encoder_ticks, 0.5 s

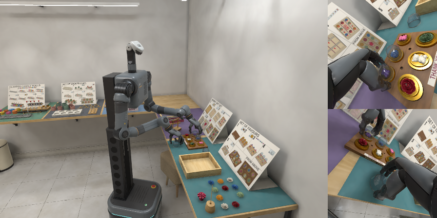R joints -4 21 -58 109 -21 -66 54, 391 -7 32, -1 -1 -100, 98 19 -1, 58, tips 17 9 124, 27 84 125, 6 84 125, -13 41 67. L joints -2 13 -22 103 2 -60 16, 525 174 44, -1 1 -100, -99 16 1, 58, tips 16 -9 124, 27 -84 125, 6 -84 125, -13 -40 66. Torso joints 787. Base. Camera 652 -1449 871, -23 91 -35, 97 24 -1
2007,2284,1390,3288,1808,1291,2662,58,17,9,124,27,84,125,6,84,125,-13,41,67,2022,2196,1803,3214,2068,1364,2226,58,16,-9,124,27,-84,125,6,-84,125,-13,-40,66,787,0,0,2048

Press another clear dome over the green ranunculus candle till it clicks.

2006,2283,1390,3276,1804,1304,2668,28,19,46,116,25,63,122,6,64,120,-13,41,64,2022,2196,1803,3214,2068,1364,2226,58,16,-9,124,27,-85,125,6,-85,125,-13,-40,65,787,0,0,2048
